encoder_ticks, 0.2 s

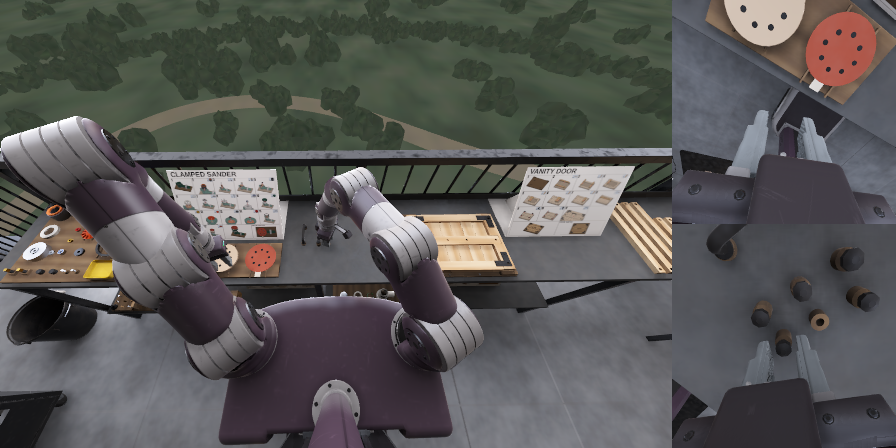R joints -28 61 22 73 1 24 -40, 455 20 39, 0 1 -100, 92 -39 0, 27. L joints 36 39 -9 140 0 10 -16, 298 359 191, -1 0 -100, 34 -94 0, 34. Torso joints 789. Base. Camera 12 0 870, 53 -2 -85, -3 -100 0
1734,2739,2297,2880,2061,2321,1588,27,2452,2491,1946,3639,2045,2167,1870,34,789,0,0,2048

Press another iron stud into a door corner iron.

1734,2740,2299,2879,2061,2316,1587,27,2452,2491,1946,3640,2045,2167,1871,34,789,0,0,2048
